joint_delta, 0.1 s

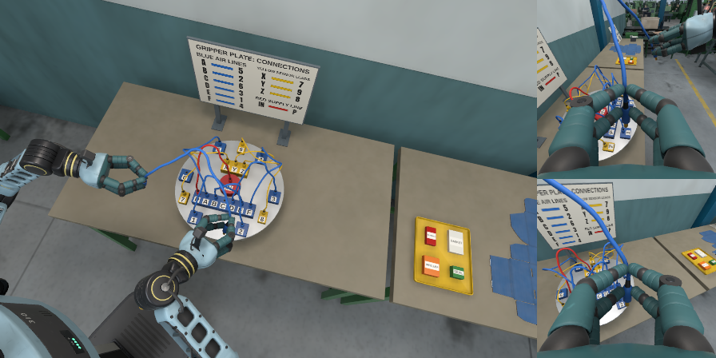R joints 85 49 -60 129 42 -90 153, 539 -148 1213, 90 4 -44, 6 -100 4, 0, tips 18 -5 131, 19 9 131, -19 13 131, -19 -10 130. L joints 45 52 -20 125 88 -58 86, 491 98 1211, 52 -80 -30, -84 -54 -2, 0, tips 18 6 131, 19 -10 131, -19 -12 131, -19 10 131. Torso joints 702. Base. Camera 410 -319 1939, 36 21 -91, 62 -78 7

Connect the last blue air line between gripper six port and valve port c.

R395630495563454760395500t500523486i500466477m500466479r500532480 L459487501472516531401499t500476485i500535477m500533479r500467478 B500500500
